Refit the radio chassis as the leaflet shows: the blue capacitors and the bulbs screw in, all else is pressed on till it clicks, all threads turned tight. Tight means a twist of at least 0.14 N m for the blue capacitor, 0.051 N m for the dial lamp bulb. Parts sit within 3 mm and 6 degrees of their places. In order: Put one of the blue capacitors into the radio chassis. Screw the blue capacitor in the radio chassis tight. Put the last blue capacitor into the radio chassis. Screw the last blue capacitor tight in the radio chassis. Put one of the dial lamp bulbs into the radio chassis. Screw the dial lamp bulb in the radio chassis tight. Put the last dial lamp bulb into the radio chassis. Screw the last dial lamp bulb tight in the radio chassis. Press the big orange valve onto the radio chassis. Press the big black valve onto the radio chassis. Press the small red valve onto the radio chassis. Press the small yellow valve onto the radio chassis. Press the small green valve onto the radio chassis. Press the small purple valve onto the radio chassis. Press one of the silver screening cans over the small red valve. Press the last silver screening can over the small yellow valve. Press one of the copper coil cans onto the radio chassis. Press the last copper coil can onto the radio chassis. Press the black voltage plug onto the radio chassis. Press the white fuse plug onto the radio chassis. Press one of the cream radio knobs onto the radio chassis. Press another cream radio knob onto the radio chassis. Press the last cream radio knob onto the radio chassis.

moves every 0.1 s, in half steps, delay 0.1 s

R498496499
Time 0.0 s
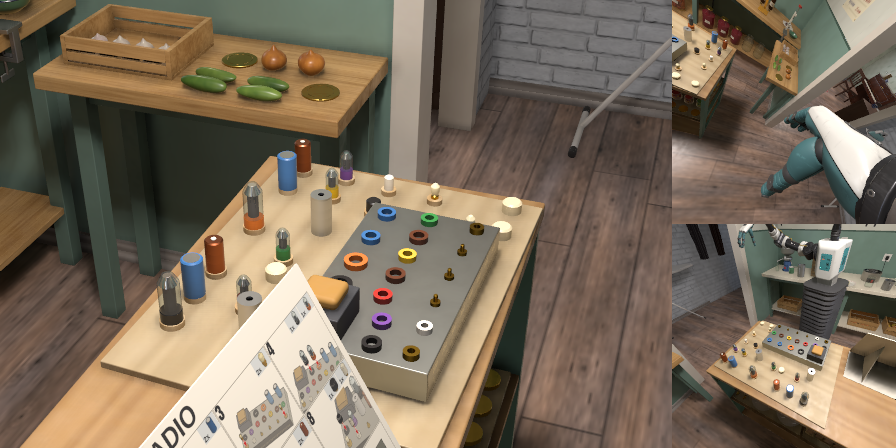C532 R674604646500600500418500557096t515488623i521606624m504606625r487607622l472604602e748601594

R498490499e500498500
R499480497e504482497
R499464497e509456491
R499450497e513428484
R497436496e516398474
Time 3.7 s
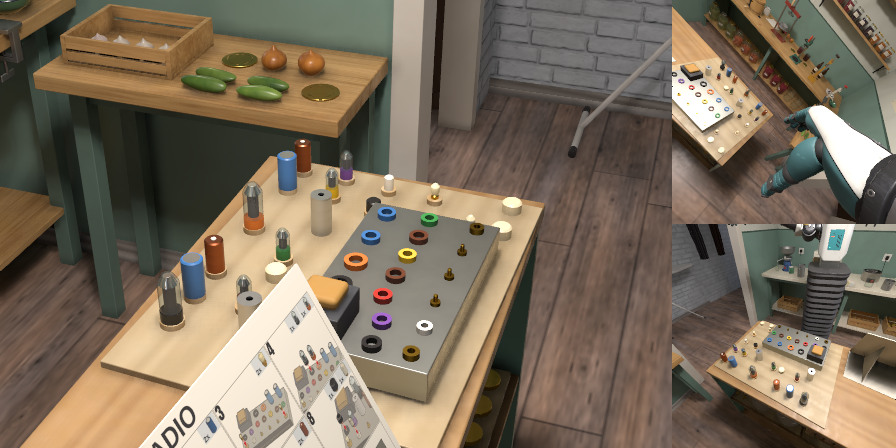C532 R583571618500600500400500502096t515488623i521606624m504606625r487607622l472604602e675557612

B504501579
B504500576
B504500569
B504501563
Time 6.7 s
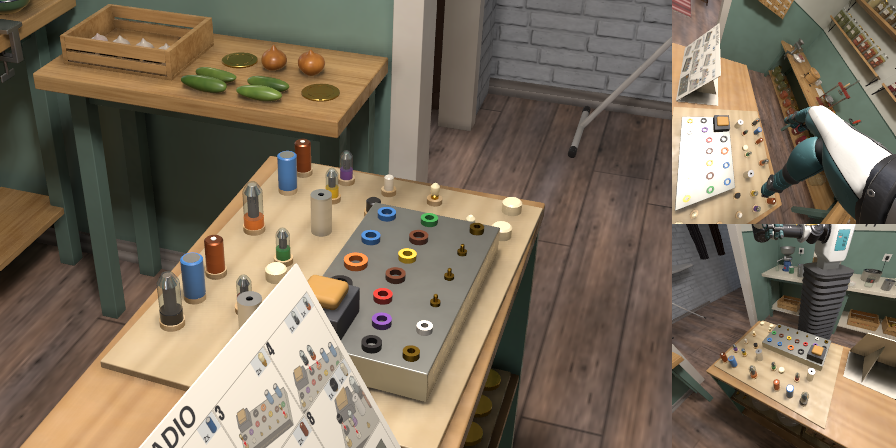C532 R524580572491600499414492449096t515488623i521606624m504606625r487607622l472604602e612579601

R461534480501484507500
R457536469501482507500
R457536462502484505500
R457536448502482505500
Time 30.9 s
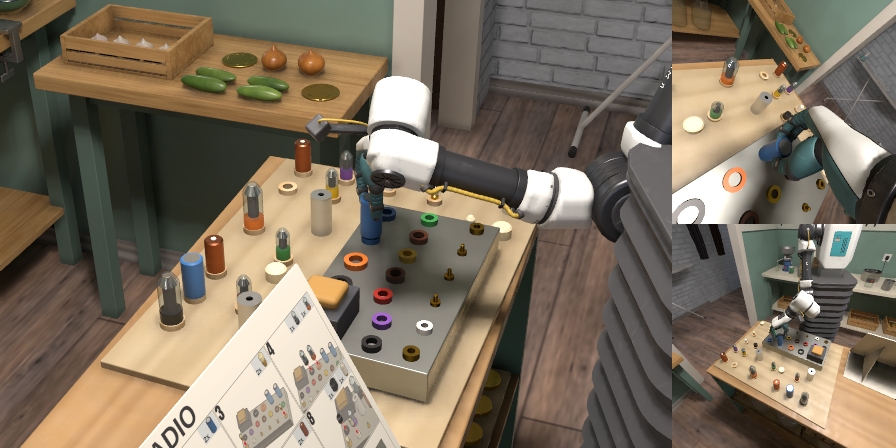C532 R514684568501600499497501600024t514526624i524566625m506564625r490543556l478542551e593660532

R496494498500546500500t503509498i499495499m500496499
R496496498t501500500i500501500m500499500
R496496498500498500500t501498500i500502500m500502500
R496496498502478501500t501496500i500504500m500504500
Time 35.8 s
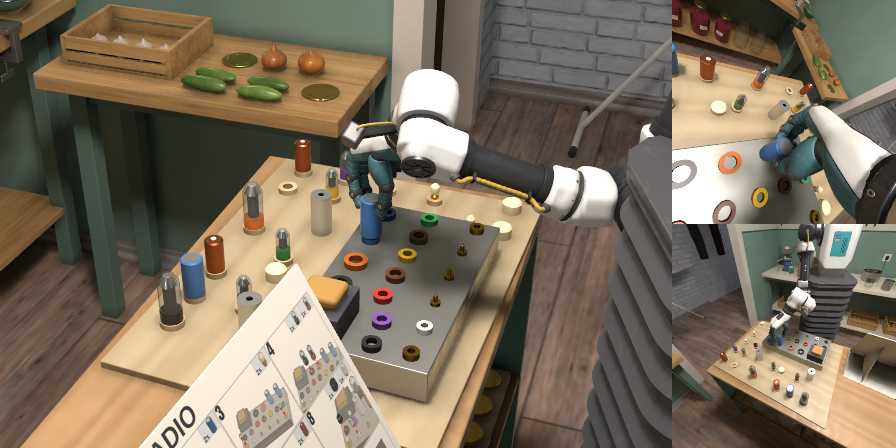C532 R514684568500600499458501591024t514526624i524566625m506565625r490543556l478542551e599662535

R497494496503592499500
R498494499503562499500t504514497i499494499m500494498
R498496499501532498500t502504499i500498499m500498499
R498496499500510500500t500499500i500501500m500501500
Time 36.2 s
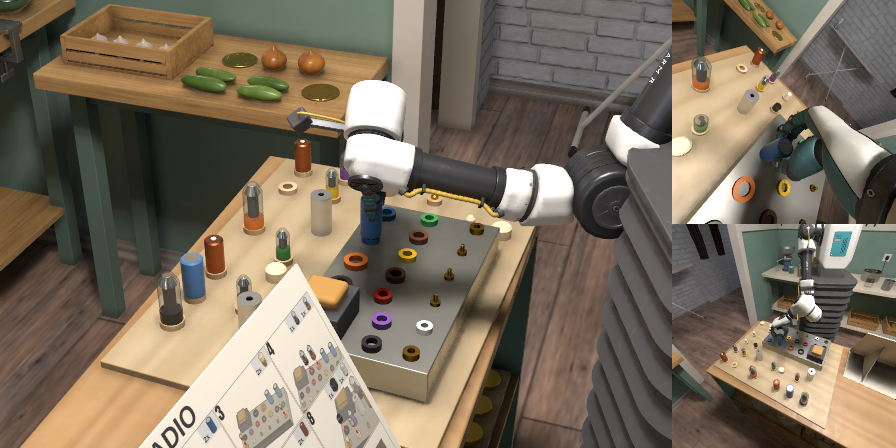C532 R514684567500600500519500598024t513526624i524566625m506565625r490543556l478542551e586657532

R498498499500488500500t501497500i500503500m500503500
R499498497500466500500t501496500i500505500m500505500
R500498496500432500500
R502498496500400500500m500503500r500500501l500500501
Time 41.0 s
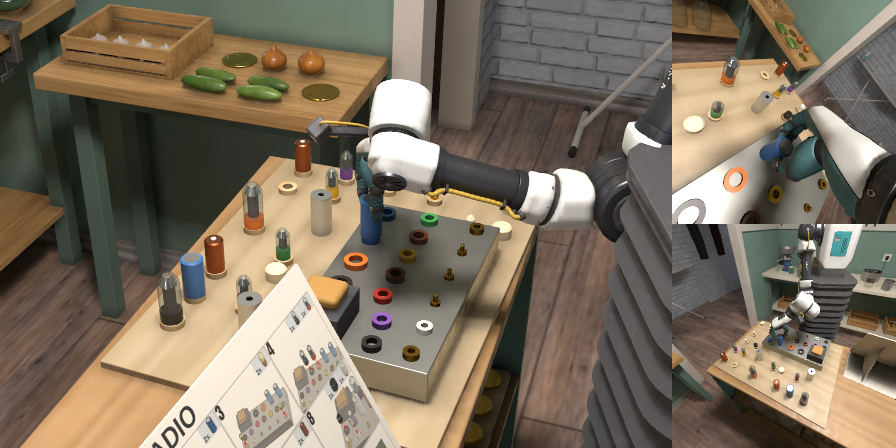C532 R514684567500600500505500600024t513526624i523567625m506565625r490542556l478541551e589659532

R496496498501546498500t502508498i499496499m500497499
R496496498500520500500t501500500i501500500m500499500
R498496499500498500500t501498500i500502500m500502500
R498496499500478500500t501496500i500505500m500504500
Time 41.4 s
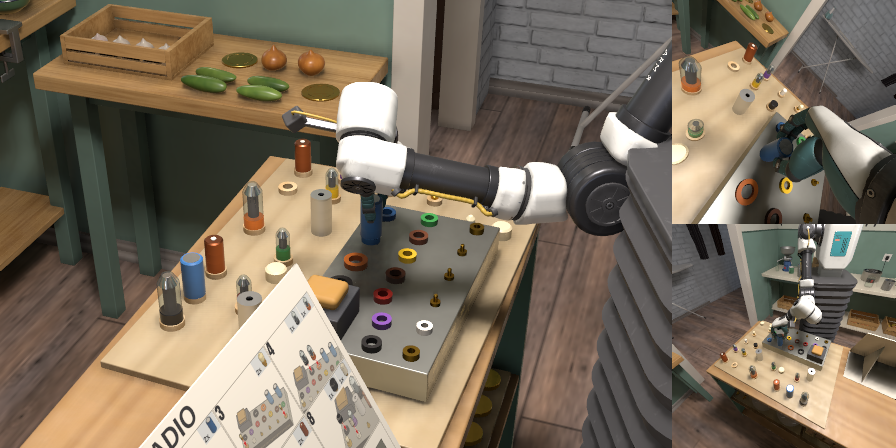C532 R514684567500600500524500597027t512525624i524568625m505566625r490542556l478541551e584657532

R499498497500448500500
R500498496500414500500t501498500
R502498496500390500500m500503500r500499502l500499501
R504496497500380500500t501500500r500499504l501497503
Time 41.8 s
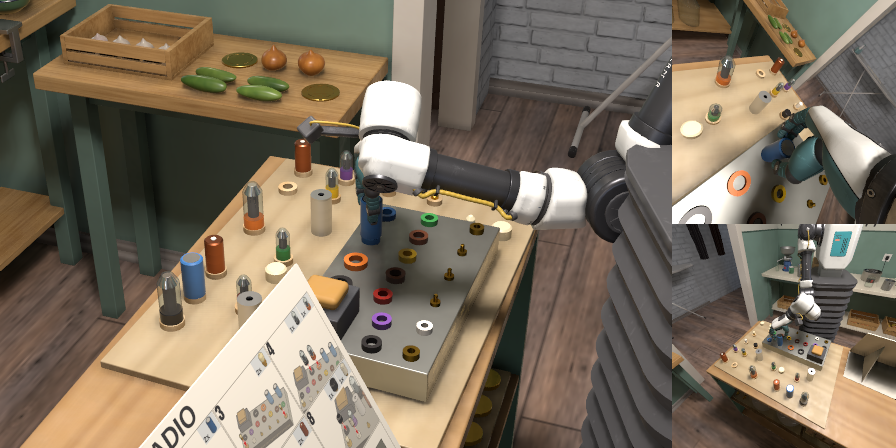C532 R513685567501600499484501599034t513522624i523572625m505569625r490542556l478541551e591659532

R503496499499378502500t501500500m501502500l501498505
R503496499499378502500r500499506
R501496498501380503500
R501496498499384502500m500501500r500500504l500500502
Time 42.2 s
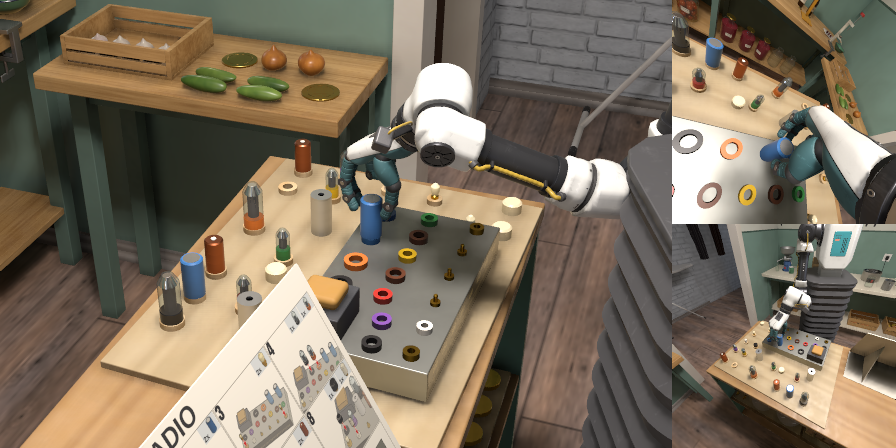C532 R514685568501600500417501556035t514522624i523572625m506572625r490540562l479539556e606664542

R499496497499386502500r500500502
R500496496498388499500t501500500r500500502l500500502
R500498496498388499500
R501496498498386499500l500500502
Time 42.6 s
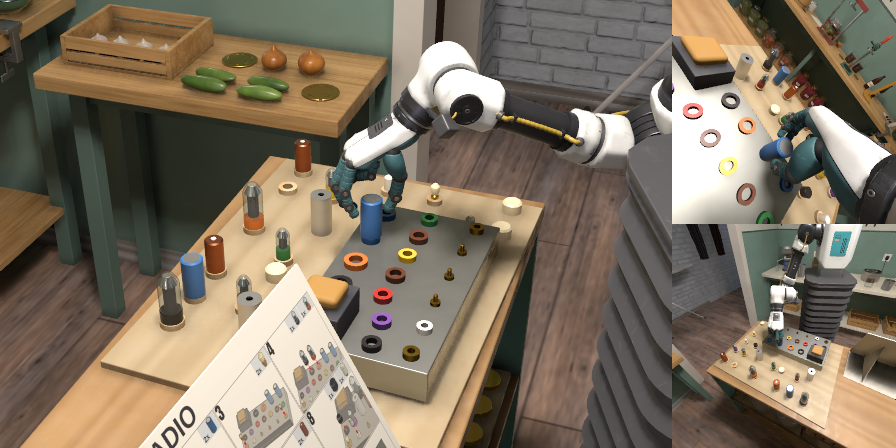C532 R514684567501600501401501483035t515522624i523572625m506572625r490540565l479539558e613660568

R501496498497384501500
R501496498497382501500
R499496497498382499500
R498496499498380499500
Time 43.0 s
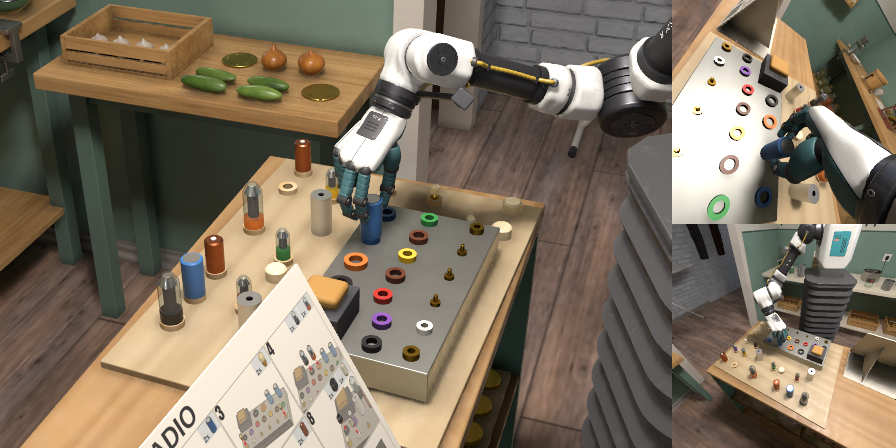C532 R514685568499600502441501419035t515522624i523572625m506573625r490540566l478539560e606650586

R499494497496382498500t500504500i500496500m500496500
R499494497496406498500
R500494496499438497500i500496500m500496500
R504496497501468498500t500503500i500496500m500496500
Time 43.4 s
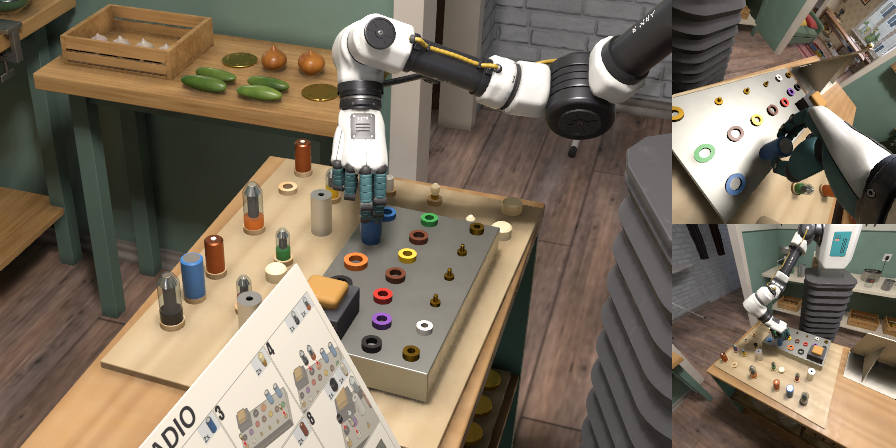C532 R513685567499600500507500400029t515524624i523569625m506569625r490540566l478539560e587647580

Rt500498500i500501500m500496500
R503494499i500501500m500496500
Rt500501500i500499500m500501500
Rt500507499i500495499m500498499r500500499l501500499
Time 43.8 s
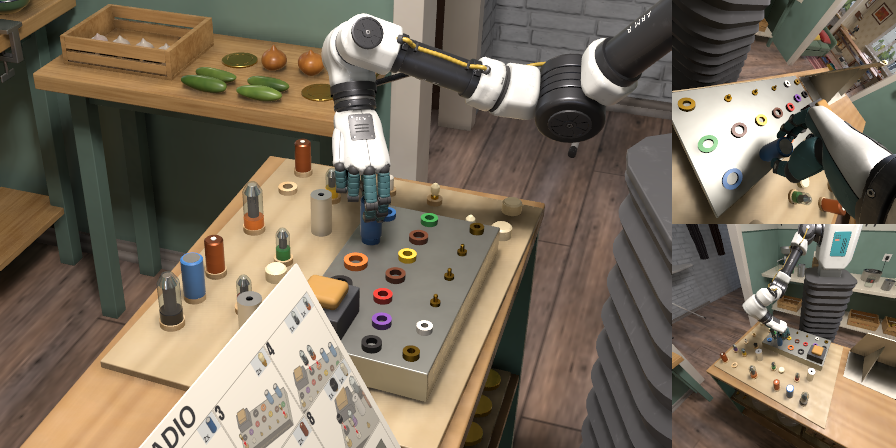C532 R513684567499600500516500401029t515523624i524569625m506566626r490540566l478539560e583647577

Rt501512498i499493499m500496498r500500497l501500497
Rt501512498m500494498
R503498499500508500500i499493498r500500497l501500497
R503498499500522500500t501512497i499492498m500494498r500500497l501500497
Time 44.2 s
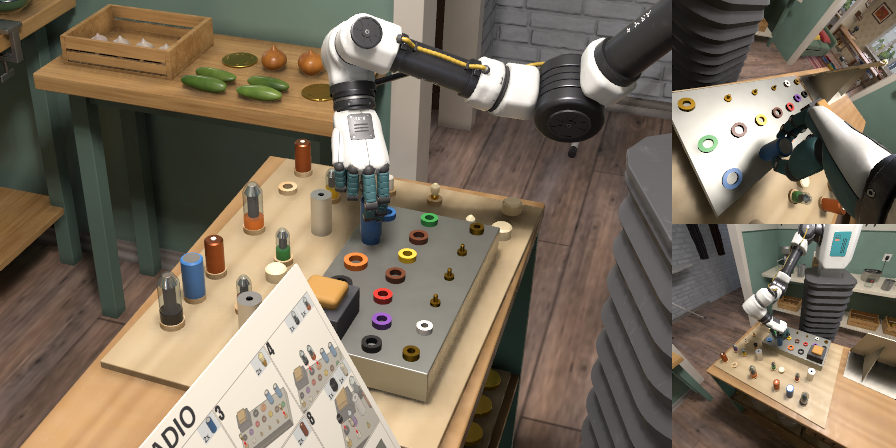C532 R513684567500600500516500401025t515526624i523567626m506566625r490540563l479539557e583647577

R503498499500552500500r500500497
R503498499500586500500t502514497i499492498m500493498r500500497l500500498
R503498499500610500500t502515496i499491498r500500497l500500498
R503498499500620500500t503516496i499490498m499492498
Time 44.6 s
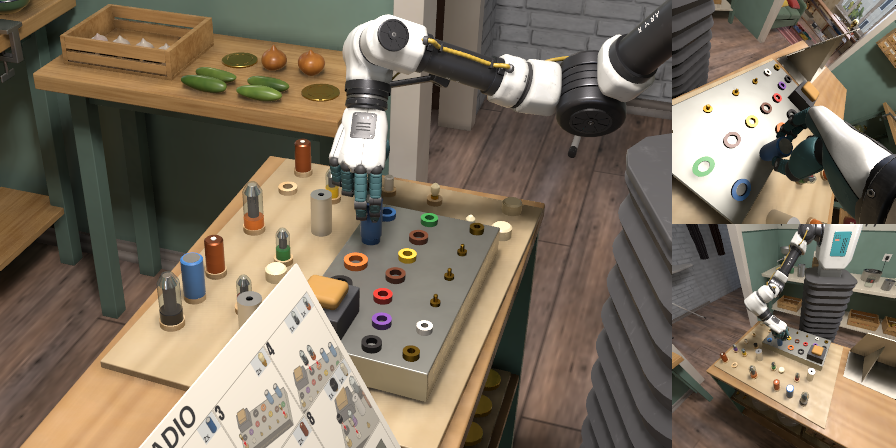C532 R513684568501600501466501406025t514527624i524567625m507566625r491540559l479539554e596648585

R502498496501622503500m499492497r499501498l500501498
R502498496501620503500
R500498496501618503500
R500498496500614500500r500501499l500501499
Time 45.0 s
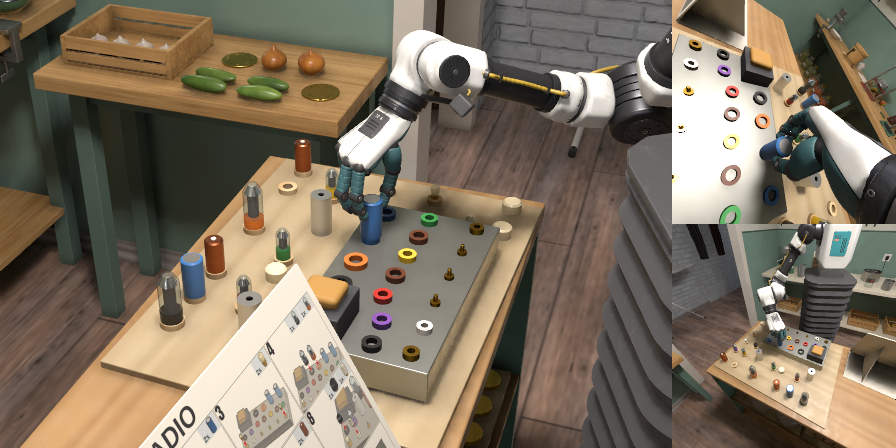C532 R514684568500600500413501451024t514526624i524566626m506565625r490540558l479540552e610652584

R500498496500612500500
R500498496500612500500
R500498496503614499500i498491497r500501499l500501499
R499498497503616499500
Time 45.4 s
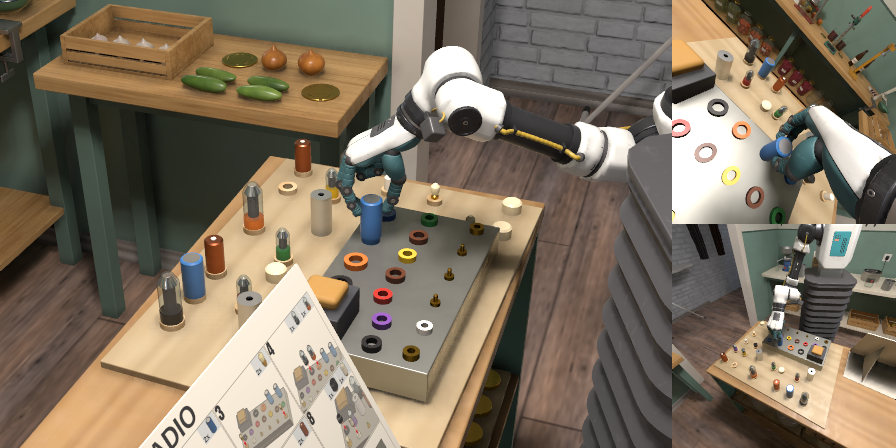C532 R514684568500600499403500523024t514526624i524566626m506565625r490541557l478541551e613662561

R497498496503620499500
R497496496501622498500
R497496496501622498500
R497496496501624498500
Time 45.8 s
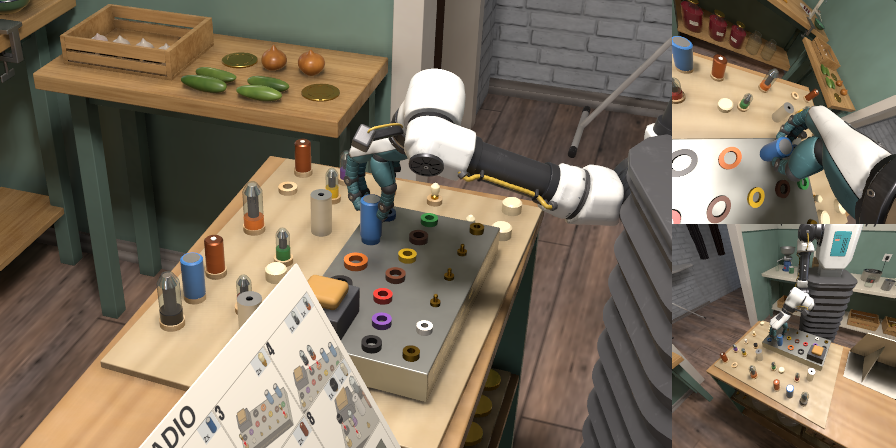C532 R514685568500600499448501585024t514526624i523566625m506565625r490542556l478542550e603663538

R497496496503620499500t505517496m500494498r500501500
R497496496503594499500
R496496498501562498500t504513497i499493499m500495499
R498496499501532498500t501504499i500498499m500498499
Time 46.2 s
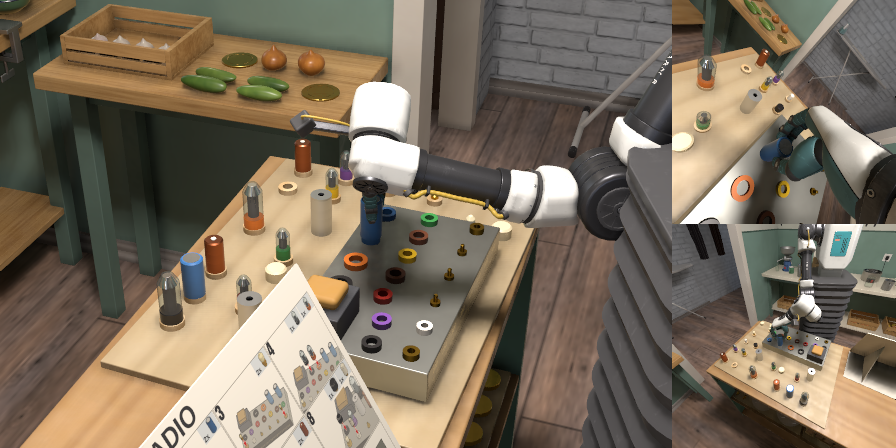C532 R514685567500600500519500598024t514526624i523566625m505565625r490543556l478542550e586657532

R498498499501510498500t500499500i500501500m500501500r500499500
R498498499500488500500t501497500i500503500m500503500
R499498497500466500500t501496500i500505500m500505500
R500498496500432500500
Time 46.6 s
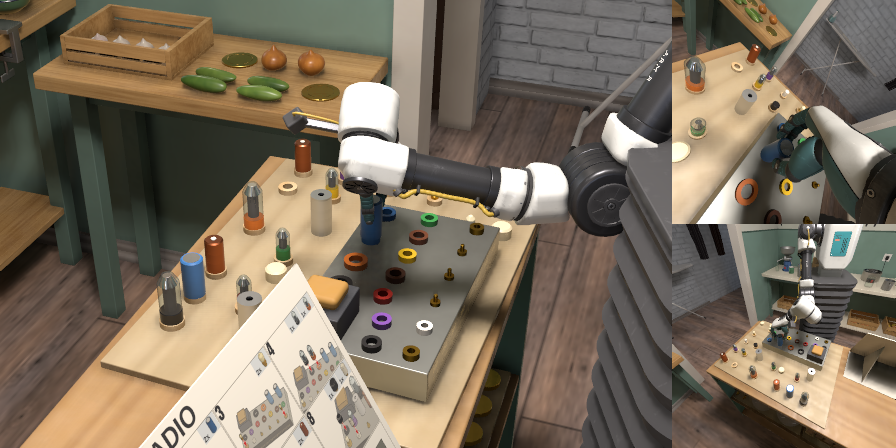C532 R513685568500600500515500599031t513523624i524569625m505568625r490542556l478542550e586658532

R502498496500400500500m500503500r500500501l500500501
R504496497500382500500t501500500r500499504l501497503
R504494500500378500500i500501500m501502500r500499503l500499504
R503496499502378501500r500499506l501498504
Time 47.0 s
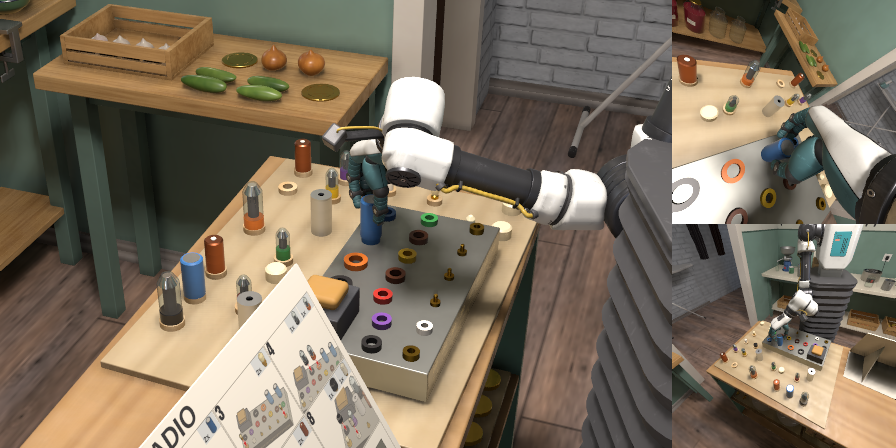C532 R514685567501600500455501589035t514521624i524571625m505571625r490541558l478540552e597662534

R501496498501376503500l500499505
R499496497499380502500r500500504
R499496497499384502500l500501503
R502498496500388500500r500500502l501500502
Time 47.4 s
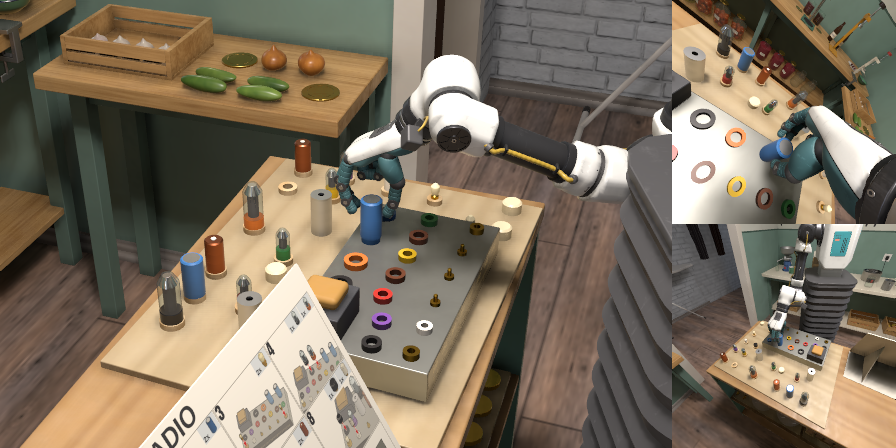C532 R514685568501600501404500529036t514521624i524572625m506572625r490540564l478539558e610664551

R502498496498388499500
R500496496498388499500r500500502l500500501
R501496498498386499500
R501496498498384499500
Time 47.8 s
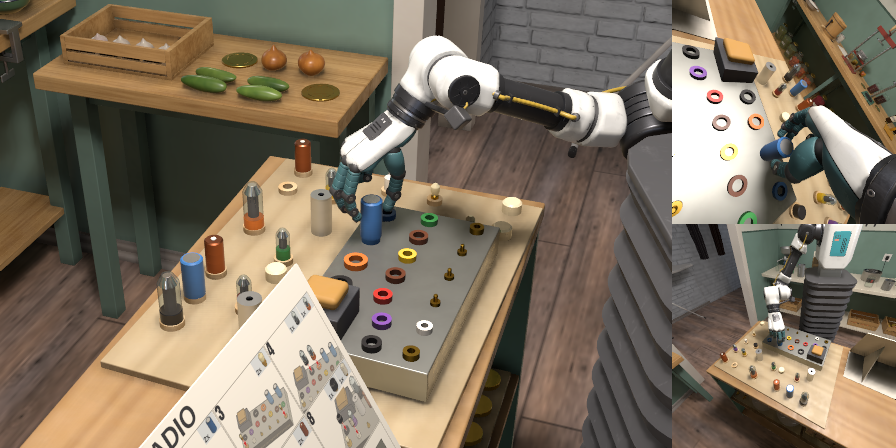C532 R514685567500600502415501448036t514521624i524572625m506572625r490540566l479539560e610653582

R500496500496378498500
R498496499496378498500
R499494497497378501500
R500494496497394501500t501505500i500495500m500495500
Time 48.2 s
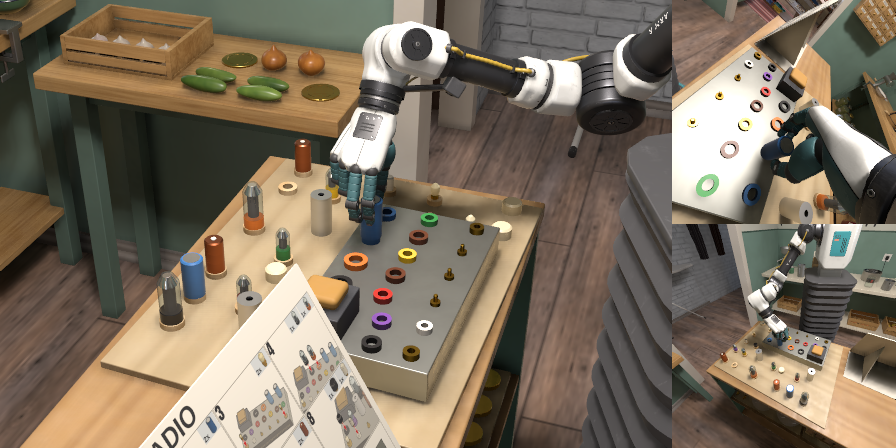C532 R514685568499600501479501402036t514521624i524572625m506572625r490540566l478539560e594648583

R500494496498422499500
R502494496499454497500m500495500
Rt500499500i500495500m500495500
R503496499i500501500m500495500
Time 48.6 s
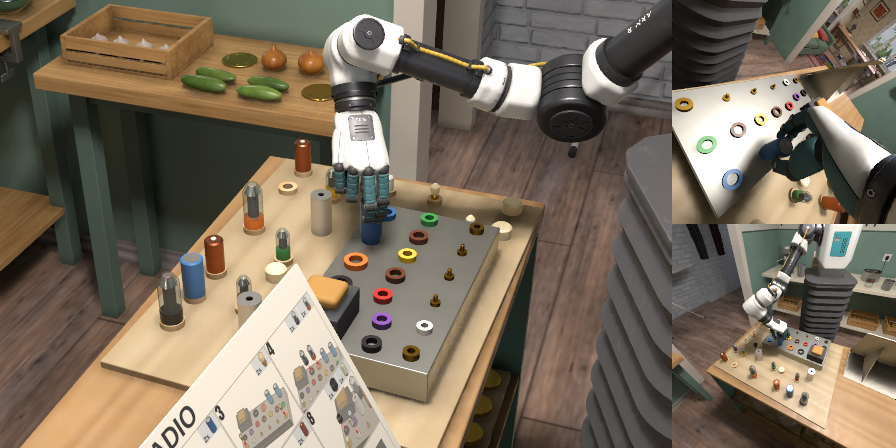C532 R513685567499600500517500401028t516524624i524568625m506567625r490540566l478539560e583647577

Ri500501500m500498500
Rt500507499i499497499m500498499r500500499l500500499
Rt501512498i499493499m500495498r500500497l501500497
Rt500508498i500495499m500497498
R503496499500502500500t500511498i500494499m500495498r500500497
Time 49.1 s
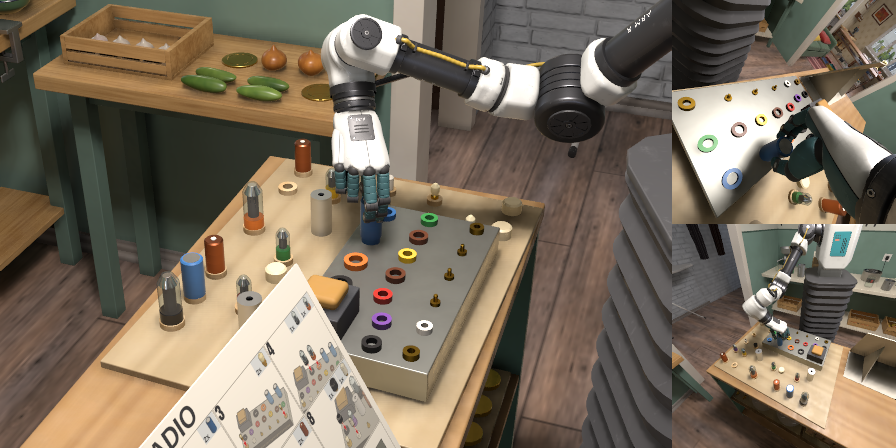C532 R513685567500600500516500401026t515526624i523567625m506566625r491541564l479539558e583647577

R503496499500514500500t501518495i499490497m499491496r499500497l500500498
R503496499500532500500t502526492i498486496m499487495l500500498
R503498499502564501500t503526491r500500497l500500498
R503498499502592501500t504528490i498485495m500486494r500501497l501501498
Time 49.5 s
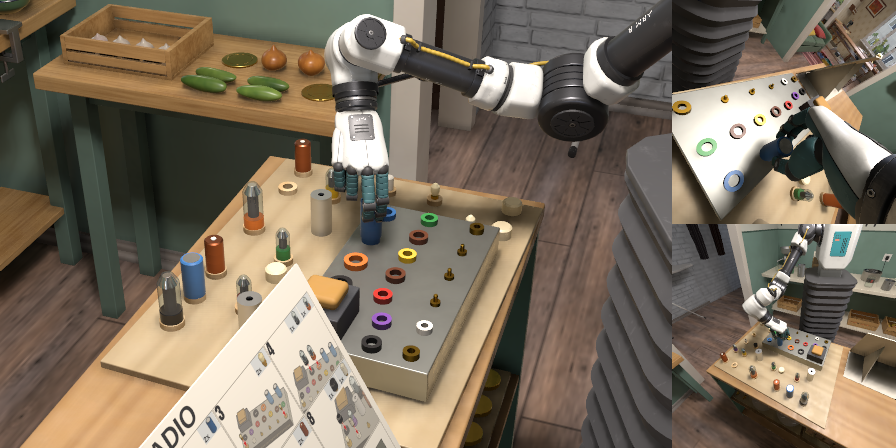C532 R513685567500600500507500400024t514527624i524566625m506565625r490540561l479539556e585647579

R503496499500610500500t504530489i497484495m500485494l501501498
R501496498500614500500t505533487i497482494m499483493r500501497l500501498
R502498496500614500500t505535485i497481493m499481492l500500498
R502498496501612503500i497480493r500501498l500501498
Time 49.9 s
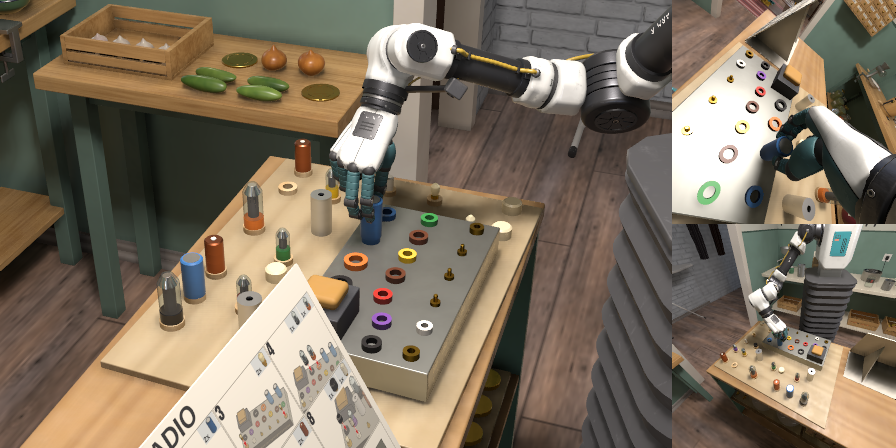C532 R514685568501600501444501417023t514527624i524566625m506565625r490541558l479540553e603649587

R500496496501612503500t505536485m499482492
R500496496500612500500
R500496496500612500500t506536485r499501499
R499496497503612499500
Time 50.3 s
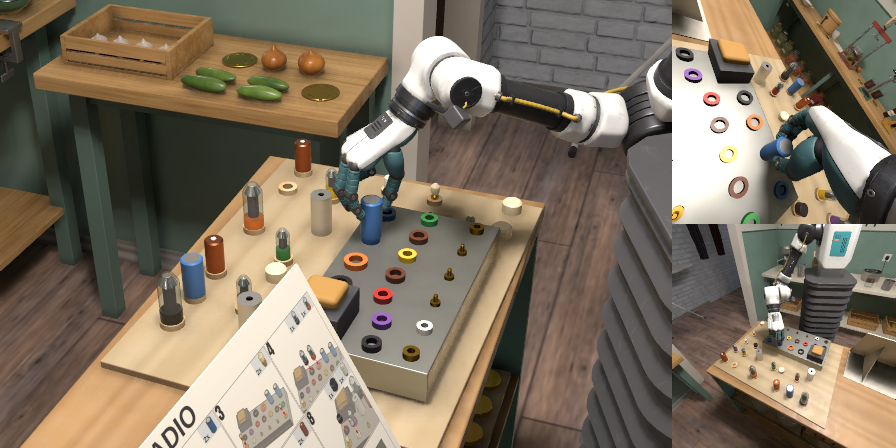C532 R514685568500600500403500478023t514527624i524565625m506564625r490542556l479541551e613657575

R499496497503614499500
R499496497503614499500
R499496497503612499500
R499496497501612498500
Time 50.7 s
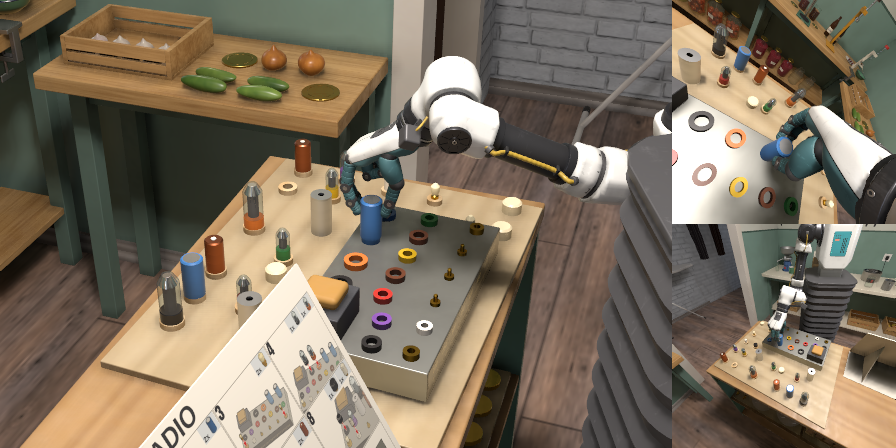C532 R514685568500600499419500558023t513527624i524565625m505564625r490543556l478541551e607664542

R499496497501612498500t509536484i497482494
R499496497501610498500
R501496498501588498500t515536485
R503494499501560498500
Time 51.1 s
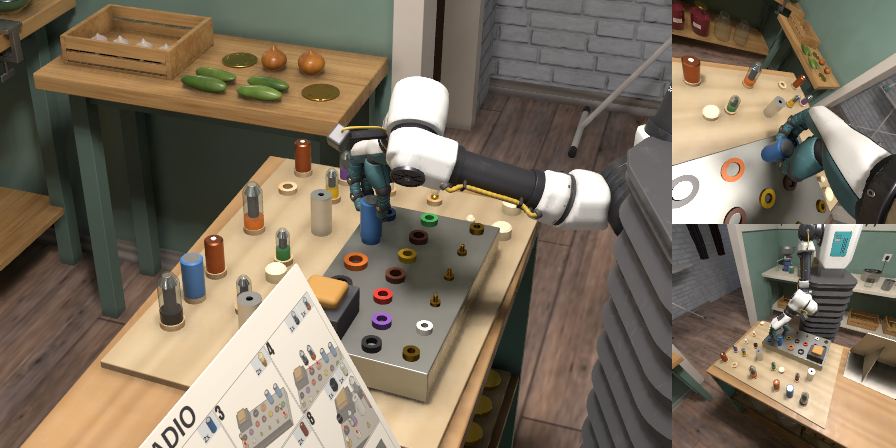C532 R513685567500600499470501595020t505528623i525563625m505565625r490543556l478541551e597661533

R502494496501530498500t522535485
hold
R498494495500504500500t523535484i496482493
hold
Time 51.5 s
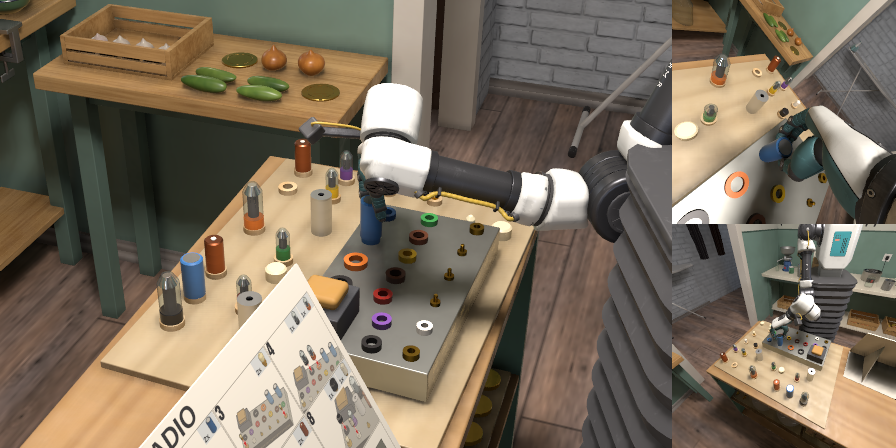C532 R514685568501600500497500600018t505529623i524564625m505562624r490543556l478541551e591659532

R493494496t522535484i496480492m500487494
Rt512518495i498489497m500493497
Rt499500500i500499500m501500500
Rt499498500i501502500m500503500
Rt500496500i500504500m500504500
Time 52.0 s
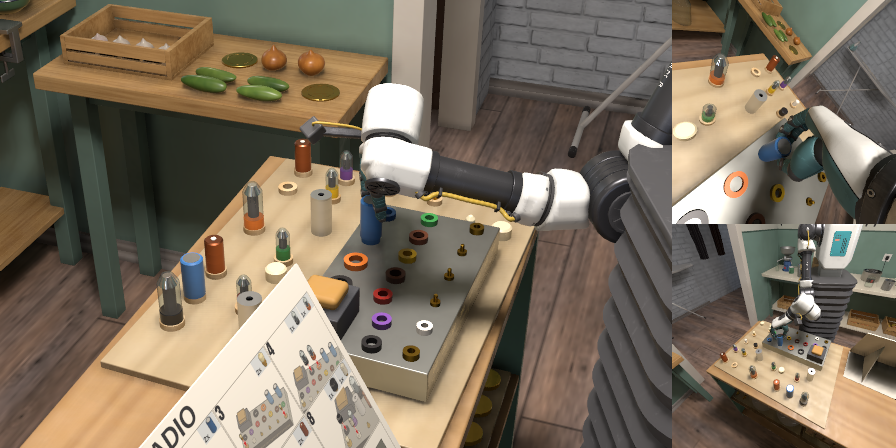C532 R515685568500600501497499600020t505528623i524566626m505562624r490543556l478541551e591659532

Rt504492500i500508499m500508500r500499502l500499502
Rt509493501i500506500m501509500r501497503l501497503
Rt509495501i500503500m501509500r500498506l500498505
Rt506499501m501503501r500499504l500499503
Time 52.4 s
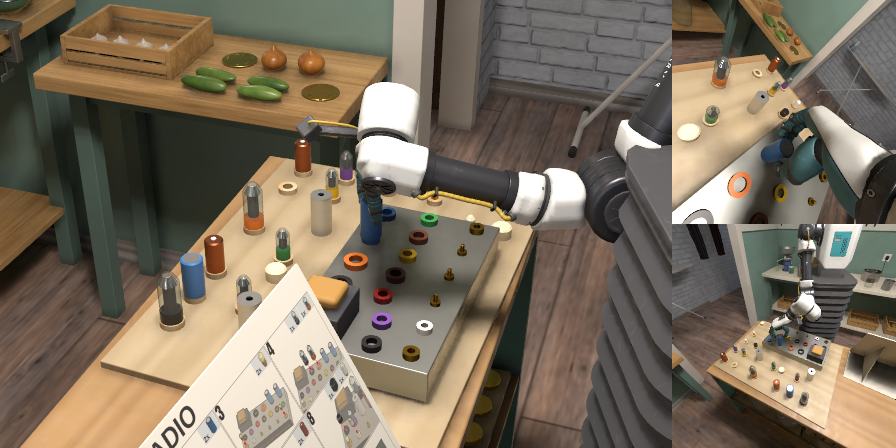C532 R513685567500600500497500600038t512520624i524573625m506573625r490540559l479539554e590659532

R501494498t502501501r500500503l500500502
R502486496r500500502l501500502
R497472496500498500500m500499500r500500502
R492460494500492500500t501501500r500500502
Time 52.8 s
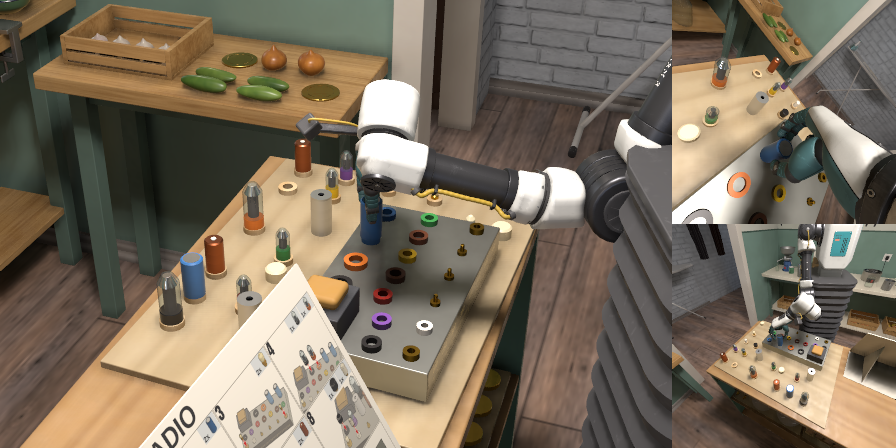C532 R513683567500600500497500600037t514521625i524573625m506573625r490540563l479539557e590659532

R476458490500482500500t501498500i500502500m500501500r500500502l500500502
R456468484500466500500r500500502
R437482479500452500500r500500502
R423496474500442500500m500501500
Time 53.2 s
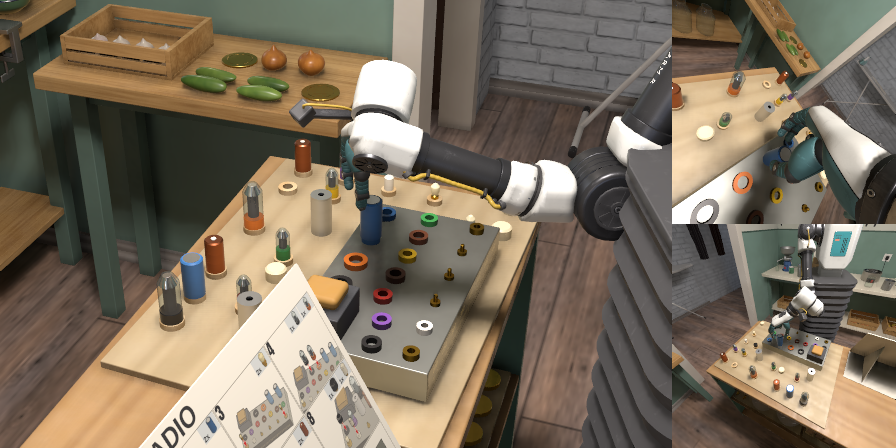C532 R507677566501600500482500598039t515519625i524574625m506574625r490540565l478539559e587658531

R415504472500436500500
R411508472500432500500
R411510472499432502500
R411510472499432502500
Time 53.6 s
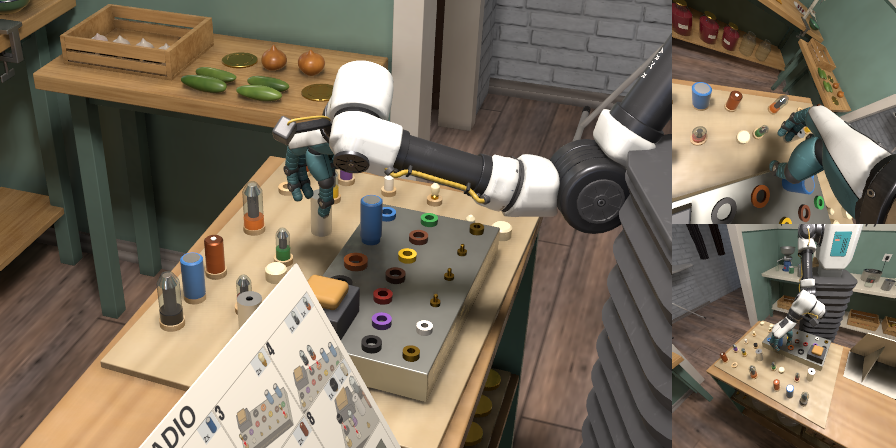C532 R491678561502600500442501582040t515519625i524574625m506574626r490540566l478539559e581655531

R412512470499434502500
R411510472499432502500
R412512470499432502500
R413512473498434504500
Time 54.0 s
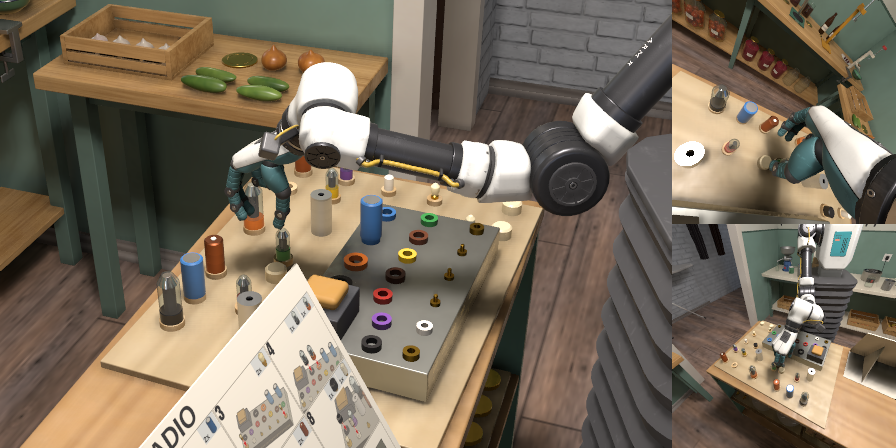C532 R473681555502600500412502548040t515519625i524575625m506574626r490540566l478539559e573650534

R419514474498438504500
R427512476499444502500
R439512480501452503500
R448512482501460503500
